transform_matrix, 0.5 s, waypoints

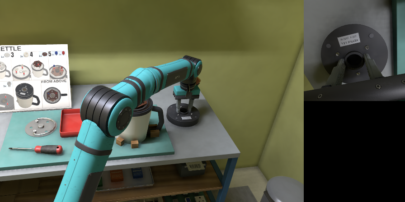R 391 -800 47, 0 0 -100, 41 91 0, 45. Base. Camera -412 10 811, 67 -51 -54, -57 -82 7
matrix: -0.914 0.405 -0.001 0.391 0.405 0.914 -0.001 -0.800 0.001 -0.001 -1.000 0.047; gripper: 0.045
base: 0.000 0.000 0.000

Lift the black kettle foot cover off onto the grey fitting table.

matrix: -0.914 0.406 -0.001 0.392 0.406 0.914 -0.001 -0.800 0.000 -0.001 -1.000 0.043; gripper: 0.061
